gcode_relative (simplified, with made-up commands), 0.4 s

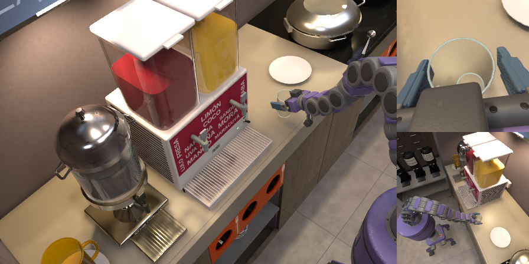R 661 -283 78, 82 -22 -53, -26 -96 -1, 94. Base. Camera 118 723 1249, 47 -44 -76, -77 -63 -11

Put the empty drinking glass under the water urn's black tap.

G91 G1 X0.2 Y-0.8 Z-9.1
